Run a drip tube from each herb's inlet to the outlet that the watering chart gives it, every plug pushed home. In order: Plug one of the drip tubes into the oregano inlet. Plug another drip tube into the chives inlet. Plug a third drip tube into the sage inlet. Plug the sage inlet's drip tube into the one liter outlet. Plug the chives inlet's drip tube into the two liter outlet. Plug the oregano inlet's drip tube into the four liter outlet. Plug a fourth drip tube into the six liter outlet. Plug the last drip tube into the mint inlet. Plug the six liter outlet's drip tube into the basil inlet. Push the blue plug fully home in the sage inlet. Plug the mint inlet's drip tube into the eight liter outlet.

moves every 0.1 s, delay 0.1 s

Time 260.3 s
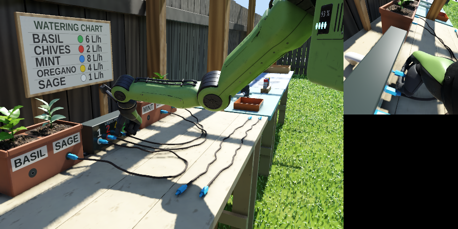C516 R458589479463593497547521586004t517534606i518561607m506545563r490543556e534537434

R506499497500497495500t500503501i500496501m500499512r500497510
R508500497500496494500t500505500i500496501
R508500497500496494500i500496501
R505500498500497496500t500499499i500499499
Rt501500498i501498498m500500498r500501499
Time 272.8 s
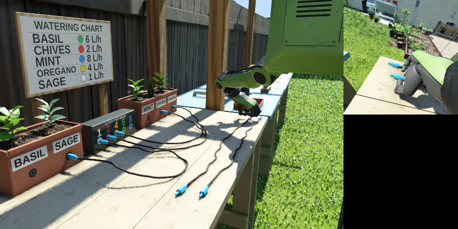C516 R598593564520595525584497445014t517526606i517567608m506544574r490540566e592530500

R500510500t501505498i501495498m500500499r500500499
R500506500501499501500t500503500i500497500m500500501r500500501
Rt501505498i501495498m500500499r500500499
R500501500t501510497i502491496m500500497r500500497
Rt501511496i502489495
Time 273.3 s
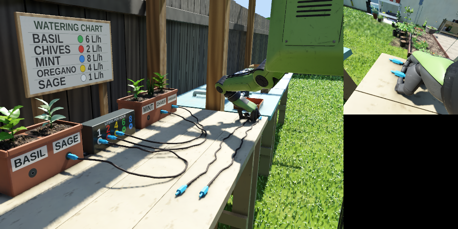C516 R598597564518594529585499448005t518532605i518561606m507544573r490540565e593532498

Rt499496502i499502502m500500502r500500501
Rt500504499i500494499m500500501r500500501
Rt502514493i503486493m500500498r500501499
Rt503521488i505480487r500500497
R499500500m500500497r500500497
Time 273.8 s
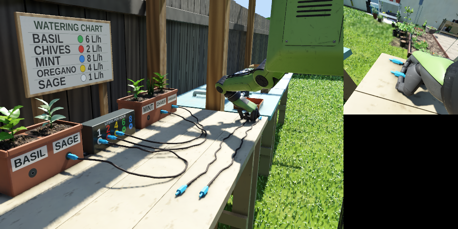C516 R598597564518594529585499448001t518535605i518559606m507544571r490541563e593532498

R495492500501497499500t503522486i505479487m500500497r500500497
R489482500502494499500m500500497r500500497
R481476499504489500500m500500497
R475476497505485502500i505479485m500500497r500501497
R470480494505483504500
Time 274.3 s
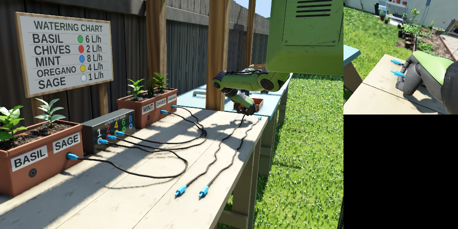C516 R592589564514593535591502459000t519536605i518559607m507544566r490541559e597534496

R468484492504483505500m500501498r500501498
R466487490502482505500
R465488488502482506500i505478484m500501498r500501499
R463489484501482506500
R462490481501482507500
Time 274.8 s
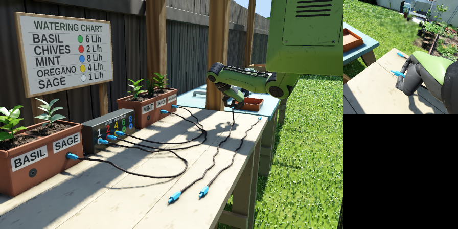C516 R573581559493591542599512490000t519536605i518559607m507545563r490542556e603540491

R462491478500482507500
R461492476499482507500
R461493473498482506500
R461493471497482506500
R461494469496482506500
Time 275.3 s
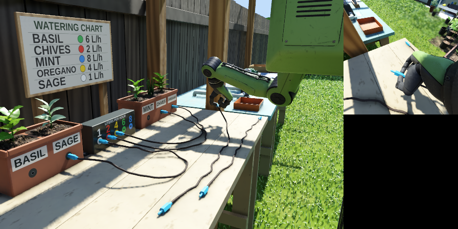C516 R553576546470589534595524522001t519536605i518559607m507545563r490543556e602545485

R461495467496482506500
R461495465495482507500
R461496463495482507500
R461497462494483506500
R461498461493483506500
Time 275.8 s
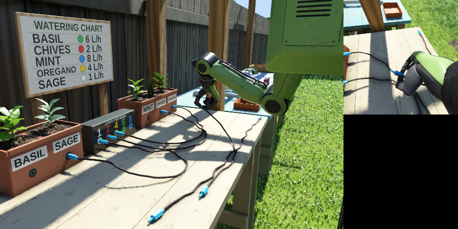C516 R534574530453587516581535546001t519536605i518559607m507545563r490543556e595551476

R461499460493483506500
R461500460493484505500
R461501461492484505500
R460502462492484504500
R458504463492484503500
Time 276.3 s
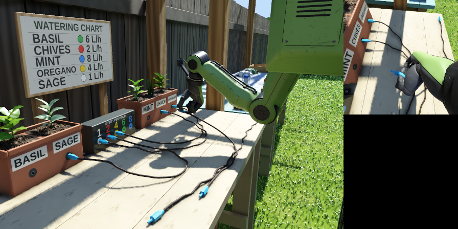C516 R512573507444582487558550564001t519536605i518559607m507545563r490543556e581556463

R457507465492484503500
R456510467492484502500
R455513470493485502500
R456516475494488502500
R459517480495491502500
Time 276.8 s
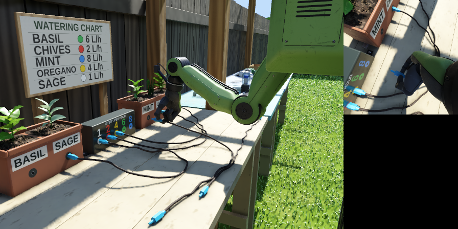C516 R489578489448575460536562569001t519536605i518559607m507545563r490543556e564554453

R465515485496494502500
R473513489497497502500t501521486i505478483r500501500
R486508495499499501500
hold
R500500501
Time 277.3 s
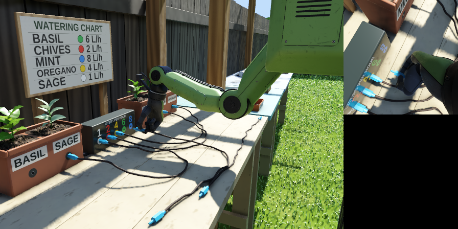C516 R475584482450572451529567568001t519536605i518559607m507545563r490543556e554549450

hold
R500500500
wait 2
R495503503501501501500
R490506506501503503500
R488506507501503503500
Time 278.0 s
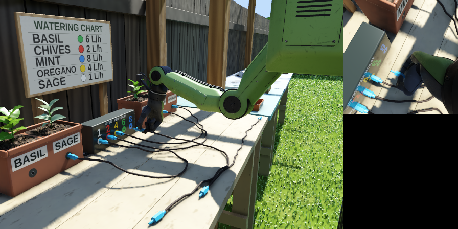C516 R474585483449571452529567569001t519536605i518559607m507545563r490544556e553549450

R489505507501503502500
R490503506501502502500
R492502505
hold
hold
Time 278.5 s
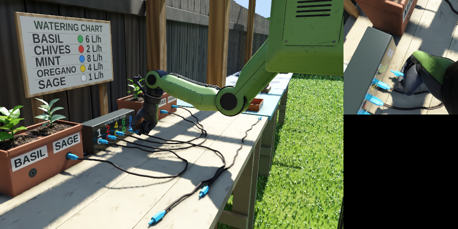C516 R468587486444570455529567568001t519536605i518559607m507545563r490544556e551547452

hold
hold
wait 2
R496500502500499499500
R492500504500498498500
R491499504500498498500
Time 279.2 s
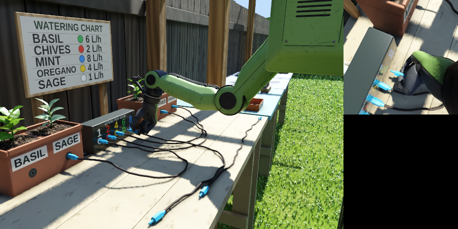C516 R467587487445570455529567569001t519536605i518559607m507545563r490544556e550546453

R493499503
R495500503
R496499502
R497500502
R496499502
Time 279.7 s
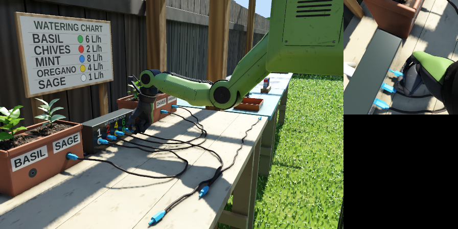C516 R464587488447571454529566569001t518536605i518559607m507545563r490544556e547543455

R496499502
R495499502
R495499502
R496499502
hold
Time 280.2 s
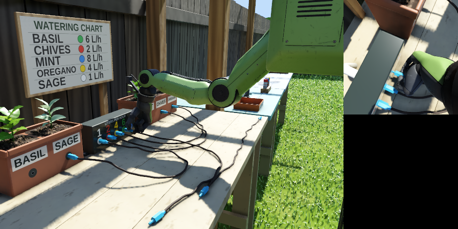C516 R463587489447571454529566569001t518536605i518559607m507545563r490544556e545542456

hold
R499500501t501512493i503486491
Rt500501499i500498499
R500500500t500499500i500501500
Rt500497500i500503500
Rt500496501i499504500
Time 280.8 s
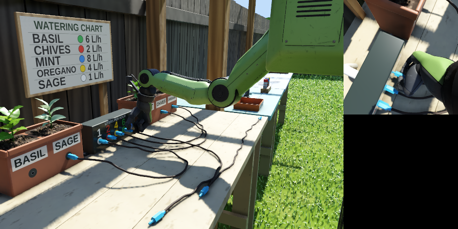C516 R463587489447571454529566569002t518535605i518560608m507545563r490544556e546542456

Rt500497500
R503501498499500498500t500498500i500502500m500499503r500499502
R506502496498500497500t500504500i501496500m500499512r500497510
R507502495498499496500t500504501
R507501495498499497500i500495500
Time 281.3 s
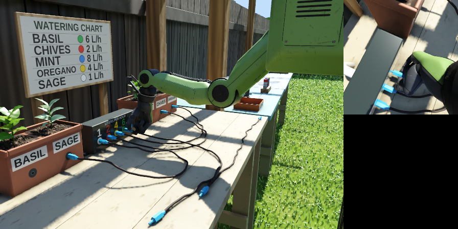C516 R464588488449572453531566568004t518533606i518561608m507543570r490541562e546542456

R504500497499500498500t500498500i499500500
Rt500500499i500498499m500500499r500500499
R499500500t500504497i501495497m500500497r500500497
R497499501t500506497i501493497
Rt500503501i500501501m499500501r500500502
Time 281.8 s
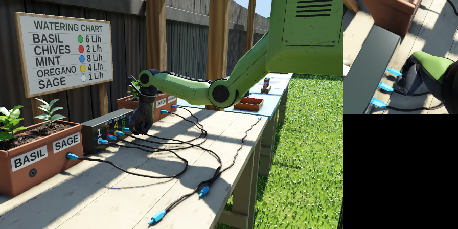C516 R466588487451573452532567567000t518536605i519557606m507544572r490541564e546542456

Rt500500501i500500501r500500502
Rt501503499i501497499m500500499r500500499
Rt501505497i501493497m500500497r500500497
Rm500500497r500500497
R499499501t501505498i501493497m500500497r500500497
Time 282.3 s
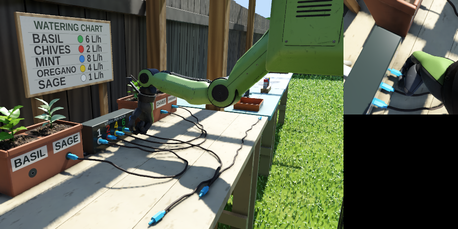C516 R465588487451572452532567567000t517537605i519556607m506544571r490540563e545542456

R498498502i501494497m500500497r500500497
R496497502m500500497
R494497502t501506497m500500497r500501497
R492497502m500500497
R490496503
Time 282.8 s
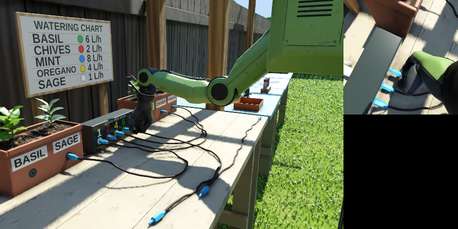C516 R465587488451573452533567567000t516538605i519557608m506544566r490541558e545541456

R489496503i501493497m500501497r500501498
R489496504
R489496504
hold
hold
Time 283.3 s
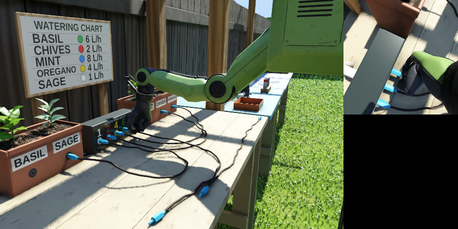C516 R464587488451573451533567567000t516538605i518557608m506545563r490542556e543539457

R496498501r500501500
R500500501500500500500t502501499i501496497m500500502r500500502
Rt502494501i500503499m500499506r500499505
Rt501490501i499509499m500497509r500496507
R499499500t500490502i499509500m500499505r500498507
R502499501t500496501m500500502r500499505
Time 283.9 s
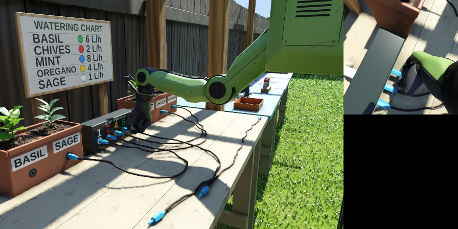C516 R463587488451573452533567567004t518533606i518561607m506543569r490541561e543540457

R509496507500501498500t500497500m500501504
R517493515501503496500
R526490524501504494500t500499500
R533488530502506493500
R536487533502508492500
